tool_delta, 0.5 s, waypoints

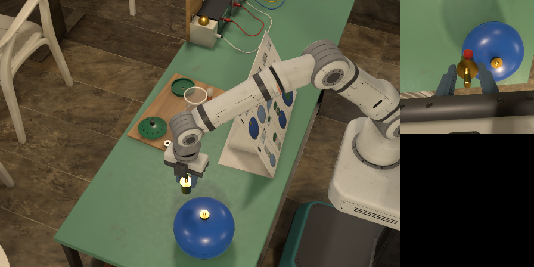R -22 1192 831, 0 100 1, 92 1 -39, 35. Base. Camera 1414, 1 76 64, 100 -1 0

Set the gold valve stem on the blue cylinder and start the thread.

R470539502500500500490 B500500500
